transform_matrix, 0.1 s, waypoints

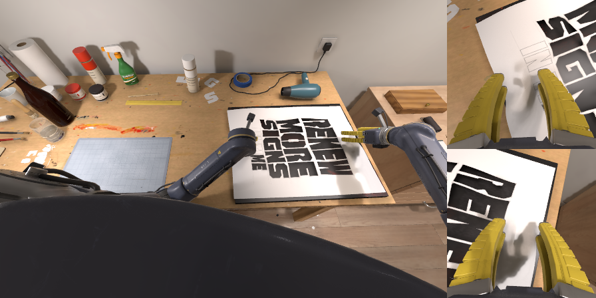R 693 -421 59, 55 29 -78, 47 -88 0, 62. L 538 45 57, 62 1 -79, 2 -100 0, 63. Head 15 59. Camera 86 18 709, 50 14 -86, 27 -96 0
right matrix: 0.692 0.469 0.549 0.693 0.369 -0.883 0.289 -0.421 0.621 0.003 -0.784 0.059; gripper: 0.062
left matrix: 0.786 0.016 0.618 0.538 0.012 -1.000 0.010 0.045 0.618 0.000 -0.786 0.057; gripper: 0.063
head: 0.269 1.029

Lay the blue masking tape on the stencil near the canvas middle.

right matrix: 0.693 0.466 0.550 0.697 0.369 -0.885 0.285 -0.419 0.619 0.005 -0.785 0.083; gripper: 0.061
left matrix: 0.789 0.018 0.615 0.542 0.015 -1.000 0.010 0.047 0.615 0.001 -0.789 0.081; gripper: 0.061
head: 0.276 1.025
